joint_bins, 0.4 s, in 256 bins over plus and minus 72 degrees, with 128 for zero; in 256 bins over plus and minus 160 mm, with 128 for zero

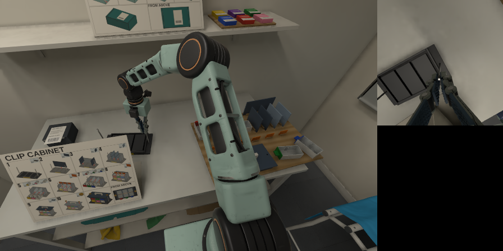R joints 1 53 38 82 -35 57 67, 569 224 131, 0 1 -100, -39 -92 -1, 6. Torso joints 424. Base. Head -12 47. Camera -1 120 740, 66 -14 -73, -21 -98 0

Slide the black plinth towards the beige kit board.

133 125 129 134 128 125 124 0 128 128 128 128 128 128
